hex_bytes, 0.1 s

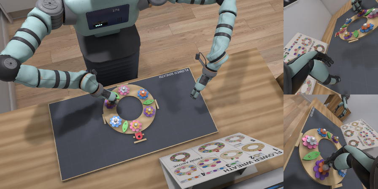R -98 1067 439, 0 100 0, 95 0 -30, 0, tips 13 45 102, 21 41 105, 5 43 105. L 302 1011 475, 0 100 0, 46 0 89, 40, tips 12 -13 105, 20 -66 105, 5 -66 105. Base. Camera 1128, 4 91 41, 100 -5 0

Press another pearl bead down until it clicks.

8027F37A7800800800FFF800800800800800800800800800800800800800800800819800800800800800800800800800800800800
